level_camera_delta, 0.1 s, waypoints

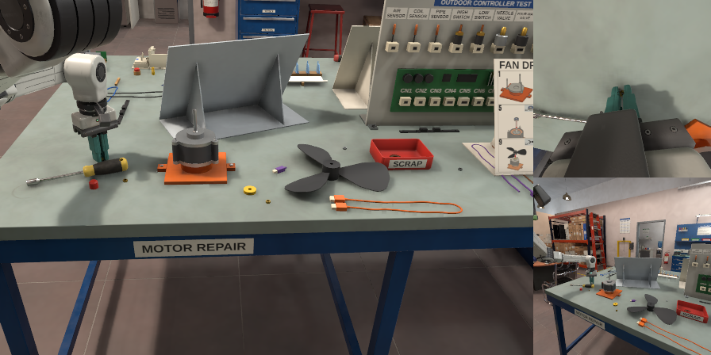R -405 586 1080, 0 100 0, 70 0 71, 9. Base. Camera 1479, 2 51 86, 100 -4 0

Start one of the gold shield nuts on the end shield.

R500488500500500499491 B500500500
